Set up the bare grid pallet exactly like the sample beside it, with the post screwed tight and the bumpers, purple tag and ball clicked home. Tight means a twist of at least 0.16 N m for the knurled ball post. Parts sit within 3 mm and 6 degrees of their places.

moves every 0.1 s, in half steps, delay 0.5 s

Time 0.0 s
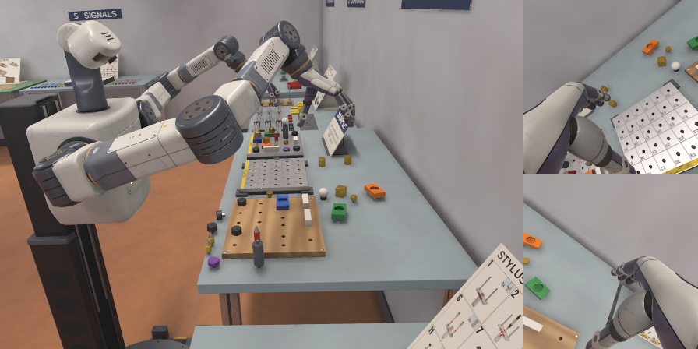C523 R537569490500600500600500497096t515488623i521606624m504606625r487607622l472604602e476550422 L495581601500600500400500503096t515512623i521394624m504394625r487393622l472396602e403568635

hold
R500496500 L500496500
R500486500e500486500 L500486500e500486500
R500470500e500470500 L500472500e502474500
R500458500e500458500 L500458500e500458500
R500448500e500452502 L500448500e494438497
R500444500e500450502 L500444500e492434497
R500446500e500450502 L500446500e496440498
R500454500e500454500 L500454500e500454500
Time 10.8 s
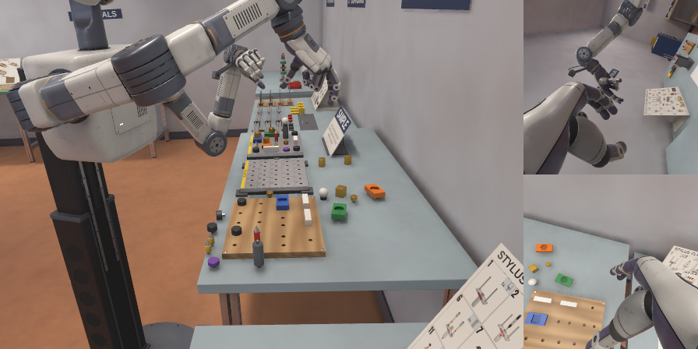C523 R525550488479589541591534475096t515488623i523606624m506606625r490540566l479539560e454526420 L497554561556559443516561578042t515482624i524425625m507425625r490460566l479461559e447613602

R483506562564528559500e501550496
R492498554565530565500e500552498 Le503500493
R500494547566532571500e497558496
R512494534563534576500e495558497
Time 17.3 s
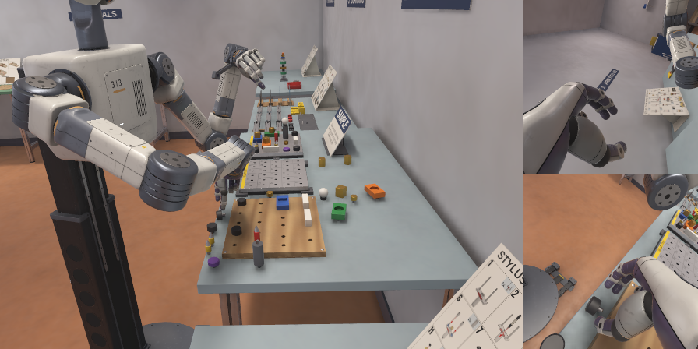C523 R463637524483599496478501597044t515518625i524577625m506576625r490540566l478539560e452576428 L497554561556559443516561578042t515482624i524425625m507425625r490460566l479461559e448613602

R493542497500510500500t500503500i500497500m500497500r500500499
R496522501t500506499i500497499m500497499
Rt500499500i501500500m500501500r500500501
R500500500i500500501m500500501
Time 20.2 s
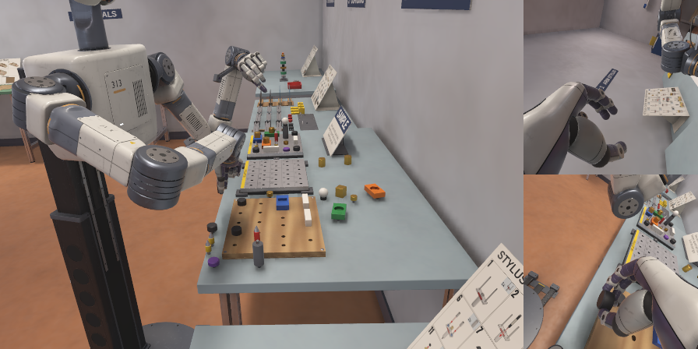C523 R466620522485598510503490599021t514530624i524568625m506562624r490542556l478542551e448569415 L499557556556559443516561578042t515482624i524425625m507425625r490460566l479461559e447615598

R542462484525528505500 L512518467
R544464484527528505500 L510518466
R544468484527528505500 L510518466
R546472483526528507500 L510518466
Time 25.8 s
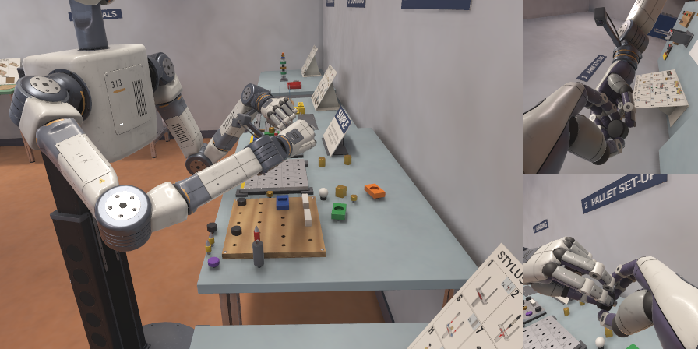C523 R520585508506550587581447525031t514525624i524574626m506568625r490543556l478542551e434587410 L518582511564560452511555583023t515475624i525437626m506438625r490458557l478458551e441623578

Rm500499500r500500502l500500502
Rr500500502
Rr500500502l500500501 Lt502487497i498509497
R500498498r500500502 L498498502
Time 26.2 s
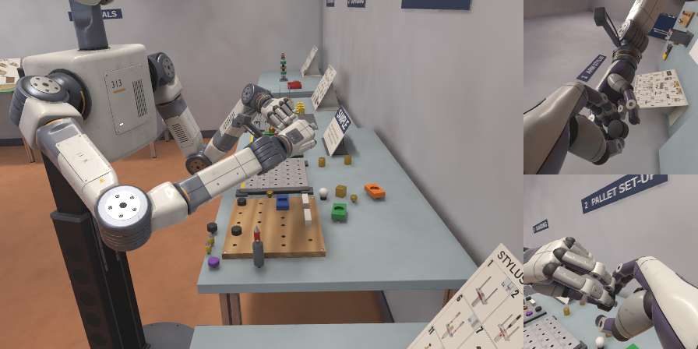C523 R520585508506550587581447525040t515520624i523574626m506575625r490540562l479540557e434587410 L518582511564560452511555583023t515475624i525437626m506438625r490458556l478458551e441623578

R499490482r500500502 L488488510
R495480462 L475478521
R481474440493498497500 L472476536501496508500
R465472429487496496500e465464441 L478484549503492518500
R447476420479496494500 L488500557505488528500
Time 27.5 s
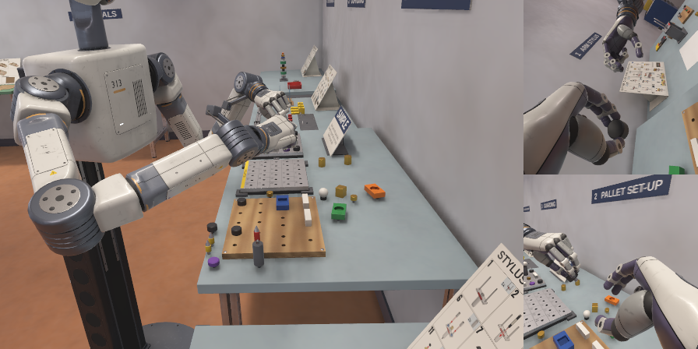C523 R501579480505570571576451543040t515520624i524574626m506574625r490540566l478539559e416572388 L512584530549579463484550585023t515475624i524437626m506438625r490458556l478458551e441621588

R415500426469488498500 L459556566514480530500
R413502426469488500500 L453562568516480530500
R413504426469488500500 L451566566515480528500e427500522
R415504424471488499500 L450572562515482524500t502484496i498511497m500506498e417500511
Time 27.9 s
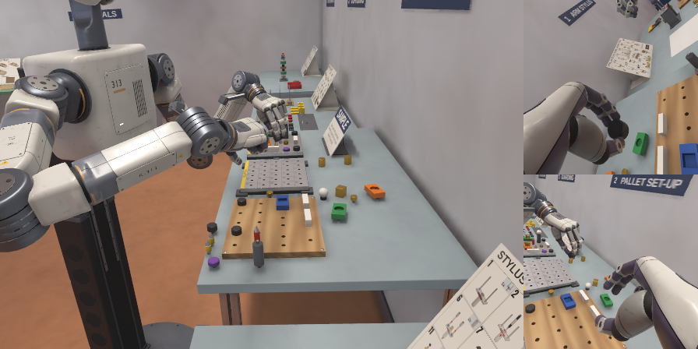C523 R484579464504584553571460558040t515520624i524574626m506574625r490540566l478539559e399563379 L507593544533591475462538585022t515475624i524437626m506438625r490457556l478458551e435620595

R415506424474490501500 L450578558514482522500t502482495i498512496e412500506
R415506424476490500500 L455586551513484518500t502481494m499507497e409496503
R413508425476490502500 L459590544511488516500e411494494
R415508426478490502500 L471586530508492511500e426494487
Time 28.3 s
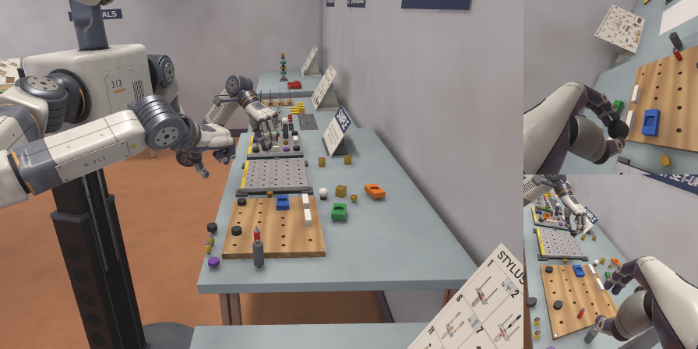C523 R467579448503594535565472571040t515520624i524574626m506574625r490540566l478539559e381554375 L497606558517598487444520581022t515475624i524437626m506439625r490457556l478458551e422620601

R415510424478490502500 L483578517505496507500t502484496i498511496m500506498e444496484
R417510424480492502500 L493562505t502486497i498510497m500505498
R419510425484494503500e421452545 L498542500t502484496i498511497
R426512432488496502500e431466543 L500522500t502486497i498510497
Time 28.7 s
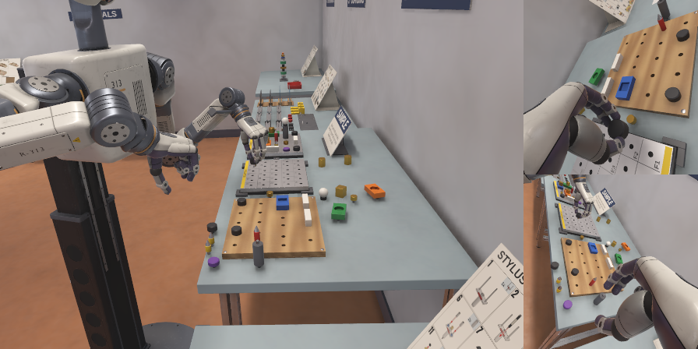C523 R450580431502598518560485579040t515520624i524574626m506574625r490540566l478539559e360543377 L487623569504600496434506575022t515475624i524437626m506439625r490457556l478458551e404620601

R437510443 Li498509497m500504498
R453508456496498501500
R470508469
R485504484
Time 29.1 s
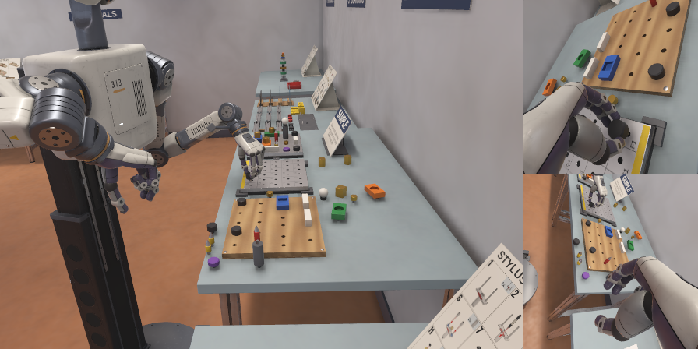C523 R433583415500600504556496583040t515520624i524574626m506574625r490540566l478539559e341531385 L484636571501600498433502574023t515475624i524437626m506439625r490457556l478458551e395619598

hold
hold
hold
L502502500
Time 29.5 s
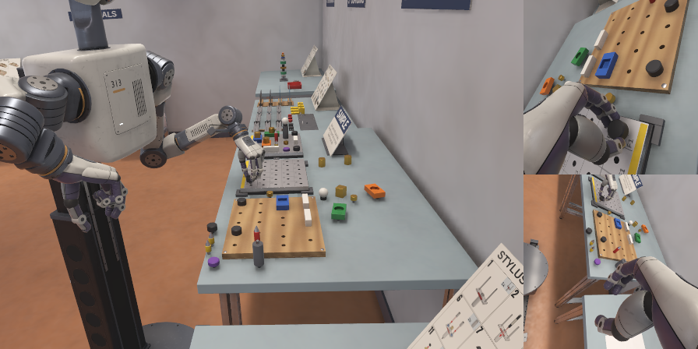C523 R423584405500600501554499584040t515520624i524574626m506574625r490540566l478539559e333527391 L484637571501600499433502574023t515475624i523437626m506439625r490457556l478458551e395619597

L504504499
L504506499
L502510500
L500512500500498498500
L500512500
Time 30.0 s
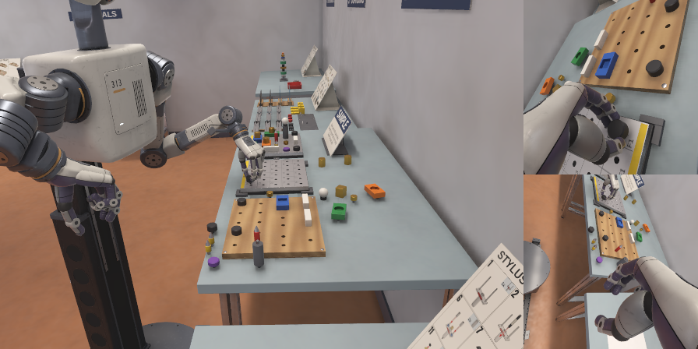C523 R422584405500600500554500584040t515520624i524574626m506574625r490540566l478539559e332527391 L484637571501600499433502574023t515475624i523437626m506439625r490457556l478458551e395619597

L500514500500500500500t501485496
L500520500t501483496i499510497m500505499
L500524500t502481495i499511497
L500526500t502480495m500505499
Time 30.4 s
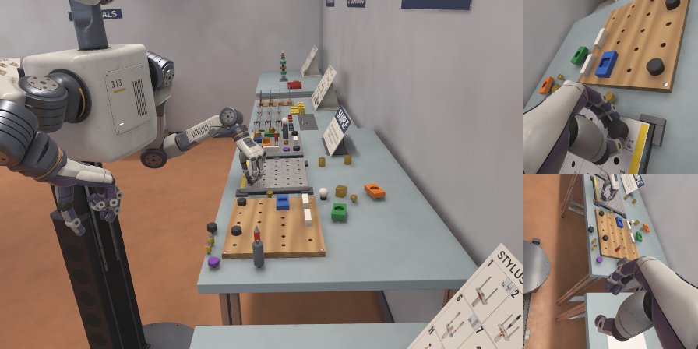C523 R422584405500600500554500584040t515520624i524574626m506574625r490540566l478539559e332527391 L485639571502600499432502573023t515475624i523437626m506439625r490457556l478458551e394619597

L500522500i498511496m500506498
L498518500t503481495i497512496
L498518500
L500516500t502493499i499508498m500505498
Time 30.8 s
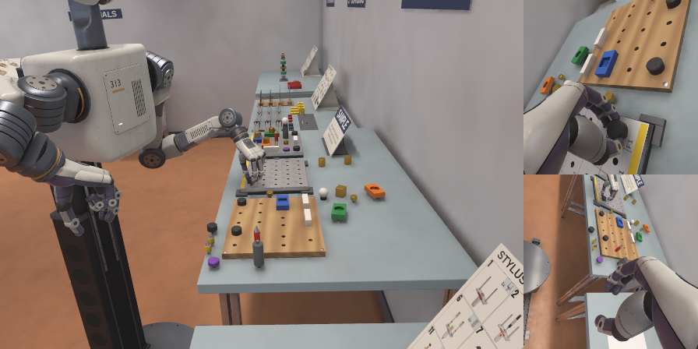C523 R422585405500600501554499584040t515520624i524574626m506574625r490540566l478539559e332527391 L485640571502600499432503573022t514475624i524438625m506439625r490457556l478458551e394619597

L500520500t502492499i499509498m500506498
Lt502489497i499508498m500506498
L504502501500500500500t503486496i498508497m500507497
L502502502
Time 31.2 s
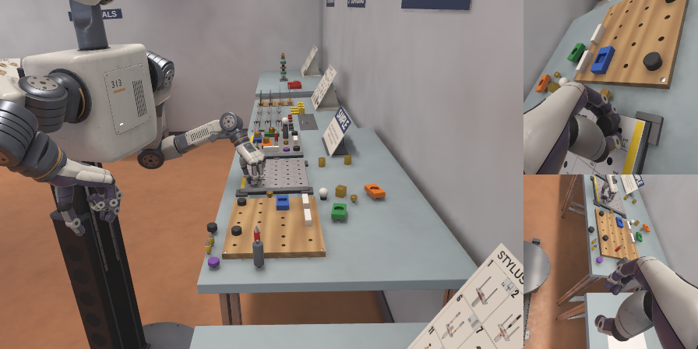C523 R422584405500600501554500584040t515520624i524574626m506574625r490540566l478539559e332527391 L485643571502600499432502573011t514467622i523442624m506442624r490457556l478458551e393619596

Lt503485495i498510497m500508497
Lt502484495
hold
hold
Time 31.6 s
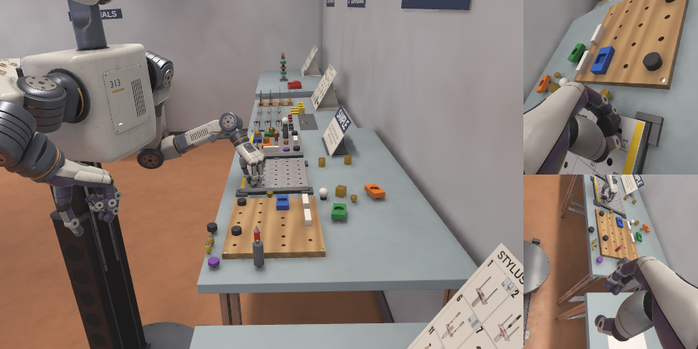C523 R422585405500600501554499584040t515520624i524574626m506574625r490540566l478539559e332527391 L485643571502600499432502574010t514468623i524443625m506443624r490457556l478458551e393619596

L496486503501500504500t502486496i498509497m500506497
L496470503t501490497i499507498m500504498
L500472500t501494499i499504499m500502499
Lt501497500i500503500m500501500r500500501
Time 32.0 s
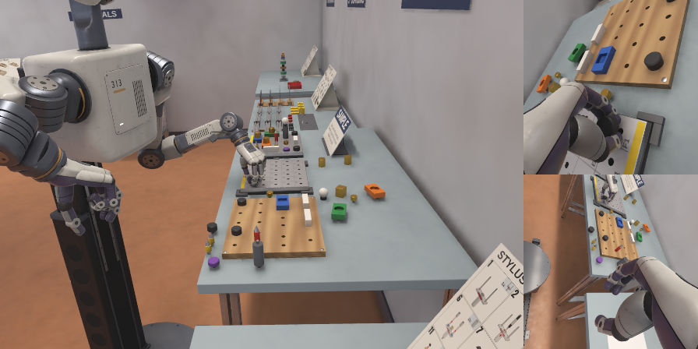C523 R422584405500600501554500584040t515520624i524574626m506574625r490540566l478539559e332527391 L485643571503600499432503573010t514468623i524443625m506444624r490457556l478458551e393619596

Lt501498500i500502500m500500501r500501502l501501501
L500500500r500501503l501501502
Lt500497499i499502499l501501502
L496506503t500499499i499501499m500500499r500501503l500501503
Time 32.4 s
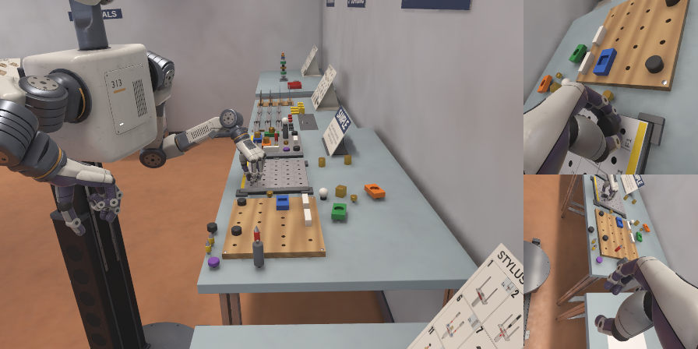C523 R422584405500600500554500584040t515520624i524574626m506574625r490540566l478539559e332527391 L485639571501600499432501573011t514469623i524443625m506443624r490457556l478458551e395619598

L489518508t500499500r500501503
L485524509m500499500r500501503l500501503
L491518506t501496500i500502500m500501500
L498510500t501495499r500499500l501500500
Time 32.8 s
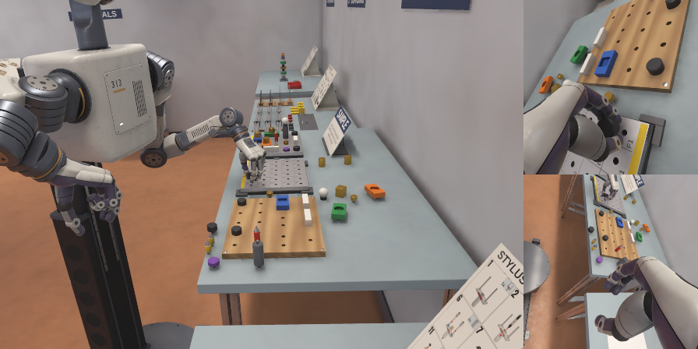C523 R422584405500600500554500584040t515520624i524574626m506574625r490540566l478539559e332527391 L485638571501600499432501573013t514471624i524443626m506443626r490458558l479459553e395619598

Lt500496499
L498502500t500499500i500501500m500500499r500500499l500500499
L496502503t500501500i499500500m500499500r500501501l500500501
L497502505t500502500i500498500m500498500r500501501
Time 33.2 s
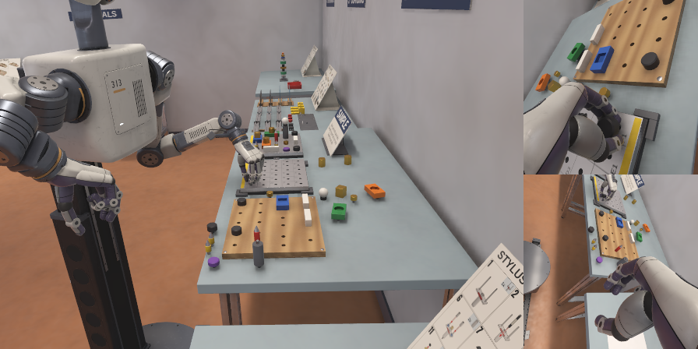C523 R422584405500600500554500584040t515520624i524574626m506574625r490540566l478539559e332527391 L483642572501600499432501573014t514471624i524442625m506442625r490459562l478461556e391618597

L495502505t500504500i500496499m500496500
L497502505t500504500m500496500
Lt500504500i500497500
Lt500504500
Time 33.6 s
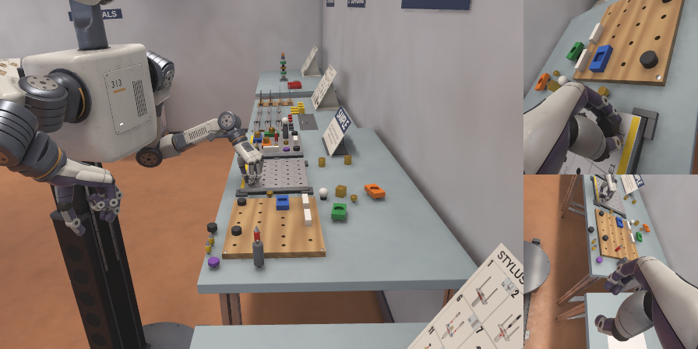C523 R422584405500600500554500584040t515520624i524574626m506574625r490540566l478539559e332527391 L483642573501600499432501573014t514471624i524442626m506442625r490459562l478461556e391618597

hold
Lt500503501
Lt500504501i500497500m500497500
L500500502t501513500i500486500m500487500r500500502l500500501
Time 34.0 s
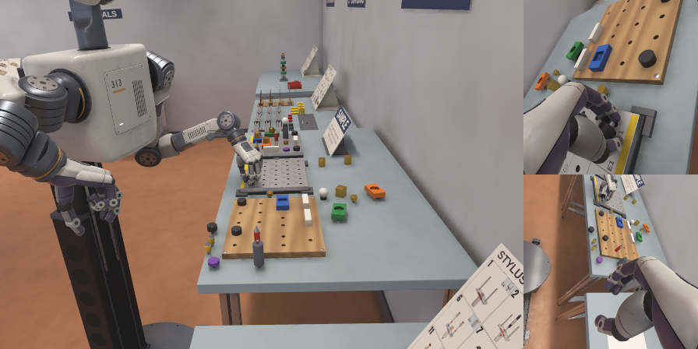C523 R422584405500600501554500584040t515520624i524574626m506574625r490540566l478539559e332527391 L482642573501600499432501574021t514474624i524438625m506438625r490459562l479461557e390618598

Lt501514500i500488500l500500502
L500498500t501512500r500500502
Lt500503500r500500502
L500490500t500496500l501500501
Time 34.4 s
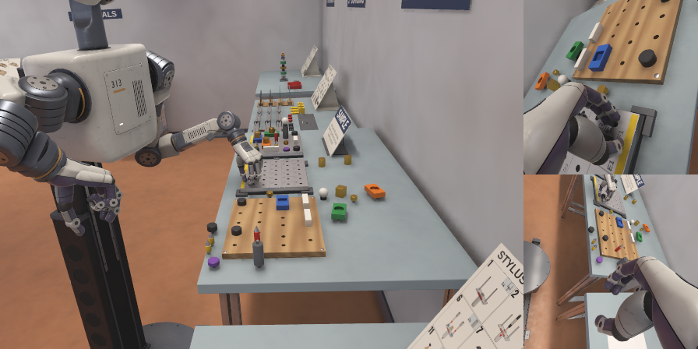C523 R422584405500600501554500584040t515520624i524574626m506574625r490540566l478539559e332527391 L482642573501600499432501573024t514476624i524437625m506437625r490459562l479461557e390618598

L500480500t500493500
L500466500t500494500
L500452500e522502510
L500450500e524502510
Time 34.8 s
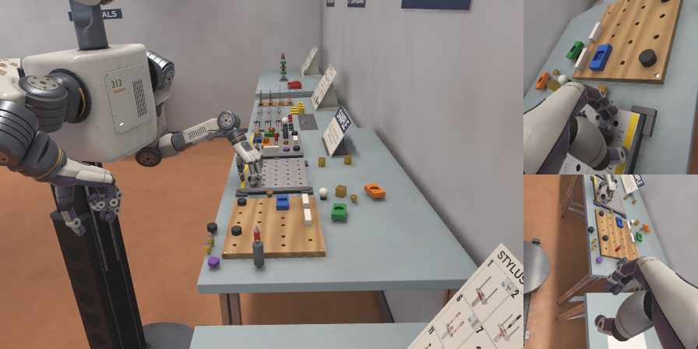C523 R422584405500600500554500584040t515520624i524574626m506574625r490540566l478539559e332527391 L482642573501600499432501573050t515490624i524425625m506425625r490460565l478461559e390618598

L500460500e522500510
L500476500e514498508
hold
hold
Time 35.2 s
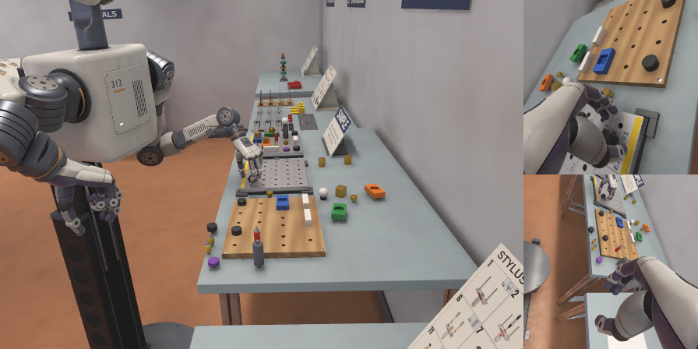C523 R422584405500600500554500584040t515520624i524574626m506574625r490540566l478539559e332527391 L482636573501600499432501574043t515483624i524425625m506425625r490460566l479461559e392618600

hold
hold
Lt500503501i499495501m500505498
Lt499513502i496484502m499518487
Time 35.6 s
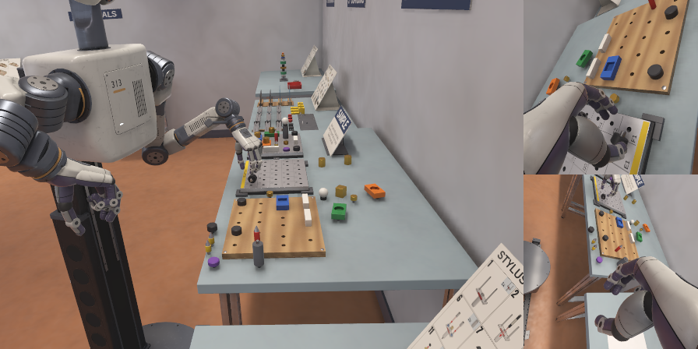C523 R422584405500600500554500584040t515520624i524574626m506574625r490540566l478539559e332527391 L482630573501600499432501574043t515482624i524425625m506425625r490460566l479461559e395618601

Lt500523500i495477500m499529468
Lt500524498i494477497m500524460
Lt501517497i495486496m501511467
Lt500508498m501503485
Lm501501494
Lm500500497
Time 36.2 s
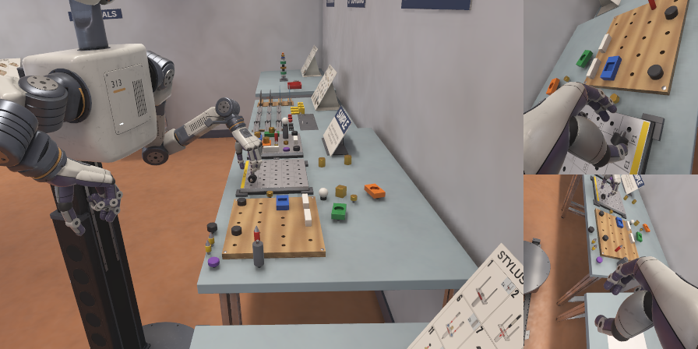C523 R422584405500600500554500584040t515520624i524574626m506574625r490540566l478539559e332527391 L482630573501600499432501573051t515491626i522412628m505439616r490460566l479461559e395618601

hold
Lt500498501i499504502
L503494506496498503500t500488501i499519502
L506488513491494504500t500488501
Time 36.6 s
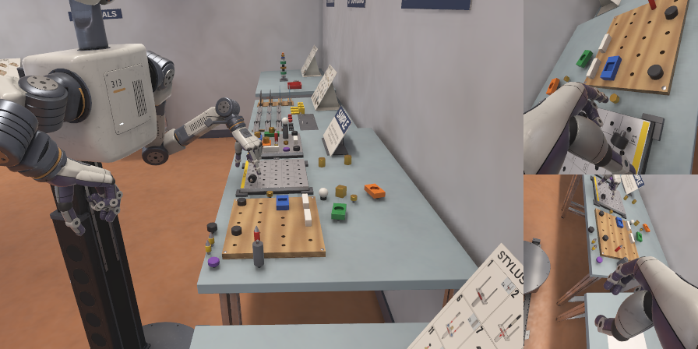C523 R422584405500600500554500584040t515520624i524574626m506574625r490540566l478539559e332527391 L482630573501600499432501573072t515512623i516394623m506457577r490460566l479461559e395618601

L510486521485488505500t500488501i500512500
L510488523481482508500i500510500
L510490521477478510500t500494499i500511500
L510492521474478513500t500491499i500505500
L510496521474478515500t500490500i500504500
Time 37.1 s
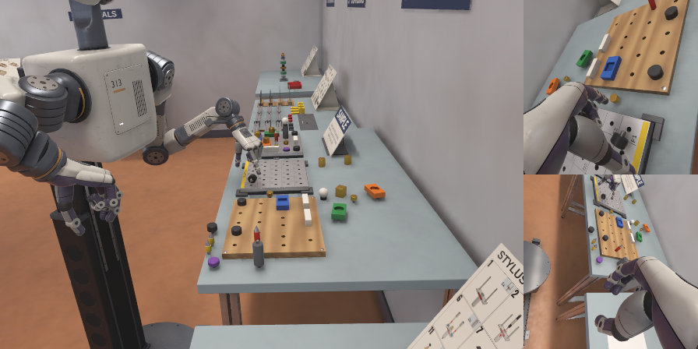C523 R422584405500600501554500584040t515520624i524574626m506574625r490540566l478539559e332527391 L482629574500600497431502573060t515506624i515407626m506457575r490460566l479461559e396618601

L510498521475476517500t500490500
L510500519475476517500t500496500i501509499m500500499
L510502519475476517500t500501500i500501500m500499500e511508484
L510506519475478519500t500496499i500504499e514508485
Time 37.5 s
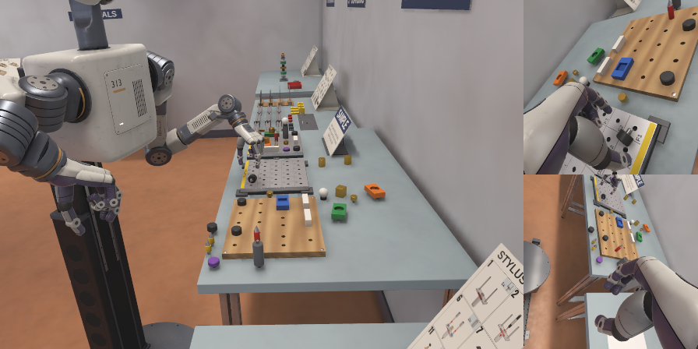C523 R422584405500600500554500584040t515520624i524574626m506574625r490540566l478539559e332527391 L484627578496598483422508563041t515495625i515421626m506457575r490460566l479461559e397619600

L507510517475478521500t500497500i500497500
L507514515477480520500
L506520513483484517500
L504526509488490512500
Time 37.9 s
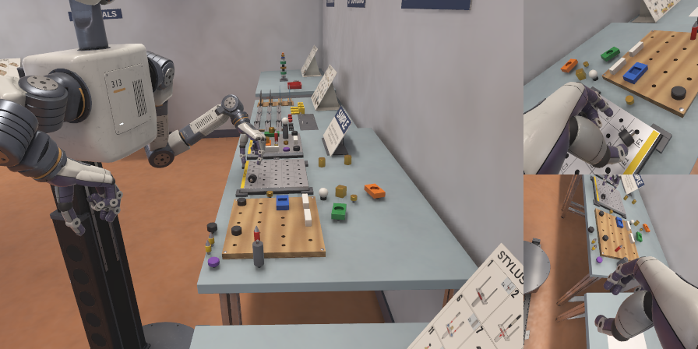C523 R422584405500600500554500584040t515520624i524574626m506574625r490540566l478539559e332527391 L486626581489592463412509547028t515485625i515427625m506457574r490460566l479461559e400620598

L501530506493494507500m500501500
L500522502
hold
L500502500
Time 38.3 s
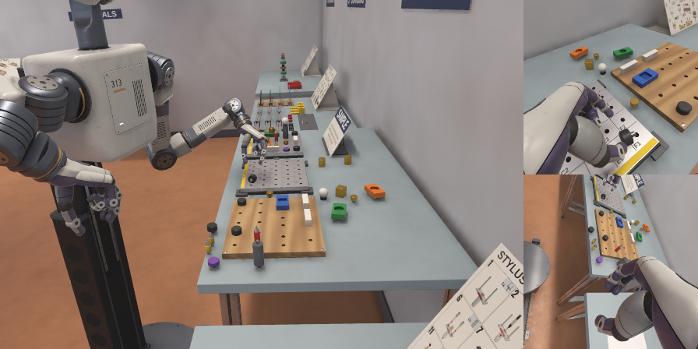C523 R422584405500600500554500584040t515520624i524574626m506574625r490540566l478539559e332526391 L487628584484583446406503533028t515483624i515424625m506456574r490460566l479461559e402621596

hold
hold
L495522487502498500500e476494502
L491540473502496500500t500496500i500504500e455486510
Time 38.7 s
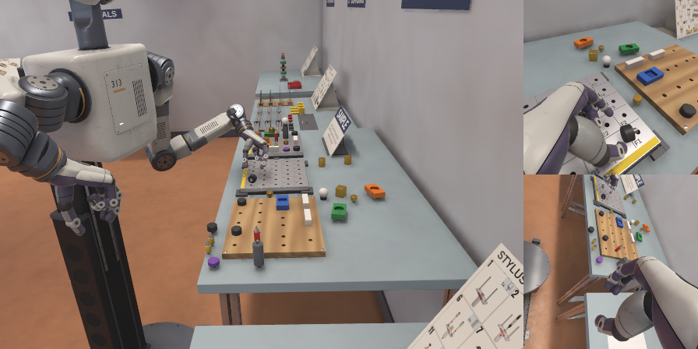C523 R422584405500600500554500584040t515520624i524574626m506574625r490540566l478539559e332526391 L487633585482579442404500529027t515483625i515424625m506457575r490460566l479461559e401621595

L488544470502496500500t500494499i500505500m500500499e452484517
L492534477t500497500i500503500m500499500e465484519
L495520487t500493499i500506499m500500499e480490512
Lt500501500i500501500m500500501
Li500499500
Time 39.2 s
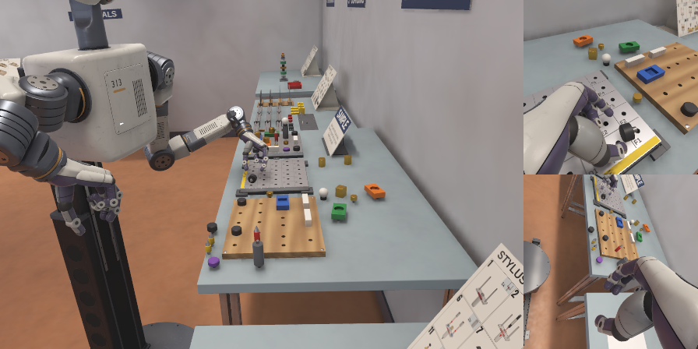C523 R422584405500600500554500584040t515520624i524574626m506574625r490540566l478539559e332526391 L486637582483580442404500528026t515482625i515425625m506457574r490460566l479461559e397620595

Lt500498501i500502501
Lt500494500i500508500
Lt500497500i500502500
Lt501490498i501509498m500500498r500500498l500500499
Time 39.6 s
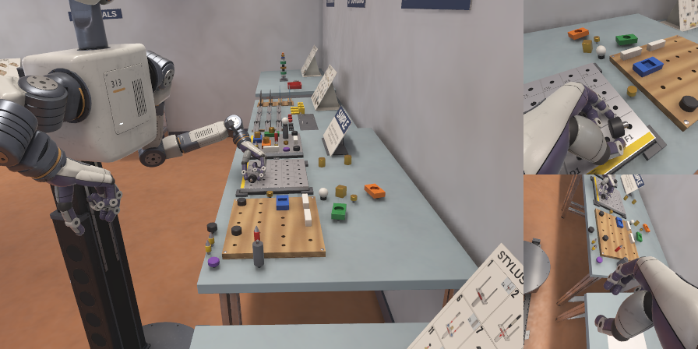C523 R422584405500600500554500584040t515520624i524574626m506574625r490540566l478539559e332527391 L485642579484580443404500527017t515476624i516430625m506457574r490460566l479461559e392618598

Lt501481495i502517495m500500497r500500497l500500497
Lt502477493i503522493m500500497r500500497
Lm500500497r500500497l501500497
Lt502478493i503522493m500500497r500500497
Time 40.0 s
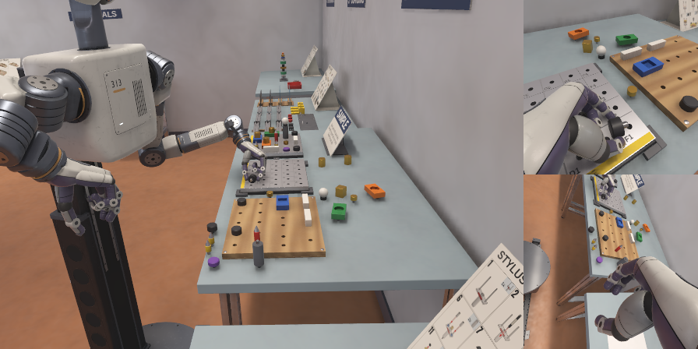C523 R422584405500600500554500584040t515520624i524574626m506574625r490540566l478539559e332527391 L485642579484580443404500527015t515475624i516432626m506457575r490460566l479461559e392618598

Lm500500497r500500497l500499498
Li502522492m500500497r500500497l500500498
hold
Lm500500497r500499497l500499498
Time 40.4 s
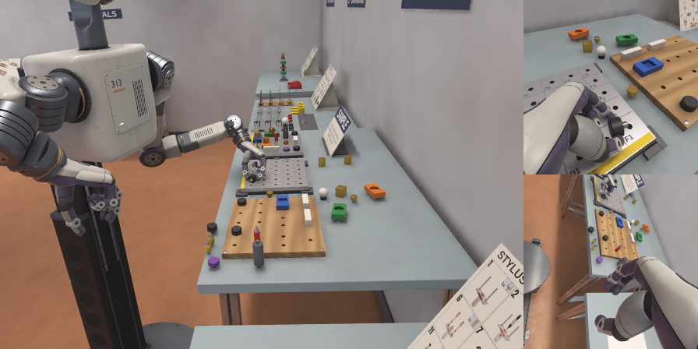C523 R422584405500600500554500584040t515520624i524574626m506574625r490540566l478539559e332527391 L485642579484580443404500527012t515472624i516434625m506457571r490460562l479461556e392618598

L500488500
L500470500m500500497l500499498
L500458500501502494500m500499498r499499499l500499499
L497462496505506483500
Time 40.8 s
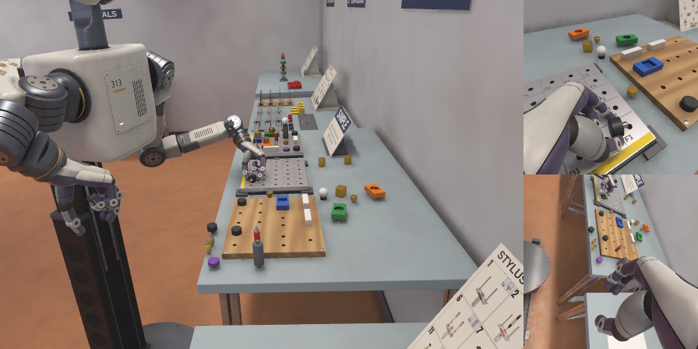C523 R422584405500600500554500584040t515520624i524574626m506574625r490540566l478539559e332527391 L485642579484580443404500527012t515472624i515434625m506457567r490460559l479460553e392618598

L495470493511510473500
L495480493515512469500m500499499r500498499
L495486493515514469500
L497490492515514469500e469486508
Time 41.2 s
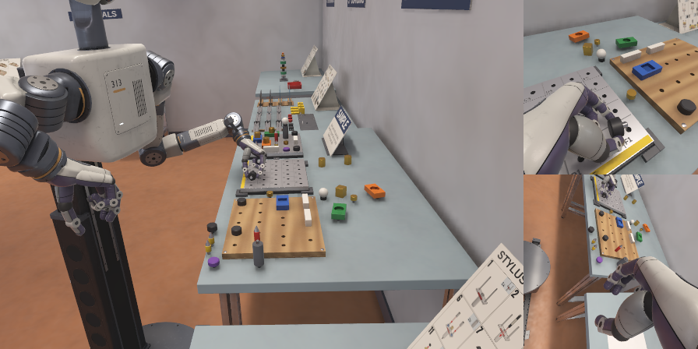C523 R422584405500600500554500584040t515520624i524574626m506574625r490540566l478539559e332527391 L485637579485581443404501527013t515472624i515434625m506456564r490459557l478459551e392617599

L494492491517514468500e466480516
L495494493519516468500e468480514
L495496493519516468500e468478516
L494496491519516470500e470478516
